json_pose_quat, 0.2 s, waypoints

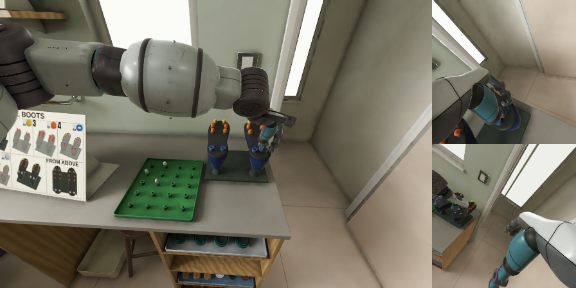R 469 -431 470, 0 0 -100, 100 0 0, 119, tips 21 -14 152, 30 130 154, 6 130 155. L 708 -141 172, 6 -2 -100, -81 59 -6, 0, tips 13 -48 150, 39 -63 152, 8 -54 83. Base. Head 3 36. Camera 243 7 514, 81 4 -59, 5 -100 0
{"right": {"position": [0.469, -0.431, 0.470], "rotation": [0.002, 0.707, 0.707, 0.000], "gripper": 0.119, "thumb": [0.021, -0.014, 0.152], "index": [0.030, 0.130, 0.154], "middle": [0.006, 0.130, 0.155]}, "left": {"position": [0.708, -0.141, 0.172], "rotation": [0.021, -0.452, 0.891, -0.022], "gripper": 0.000, "thumb": [0.013, -0.048, 0.150], "index": [0.039, -0.063, 0.152], "middle": [0.008, -0.054, 0.083]}, "base": [0.000, 0.000, 0.000], "head": [0.053, 0.628]}

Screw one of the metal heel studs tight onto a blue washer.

{"right": {"position": [0.469, -0.433, 0.469]}, "left": {"position": [0.711, -0.144, 0.174], "rotation": [0.013, -0.307, 0.951, -0.033], "thumb": [0.024, -0.070, 0.143], "index": [0.028, -0.051, 0.146], "middle": [0.008, -0.054, 0.080]}}
